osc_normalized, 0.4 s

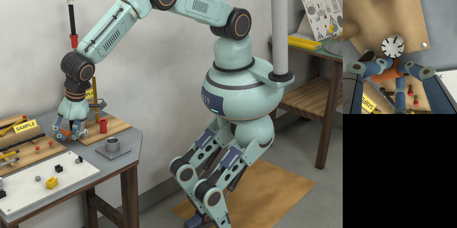R 626 62 26, 11 -21 -97, 61 78 -10, 17, tips 0 -22 145, 2 2 144, -20 13 146. Camera 934 1225 669, -45 -78 -44, -86 50 0

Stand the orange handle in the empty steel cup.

[-0.012, 0.073, 0.193, 0.000, 0.000, 0.000, 0.97, 0.000, 0.000, 0.000, 0.008, -0.001, 0.007, -0.002, -0.009, -0.004]
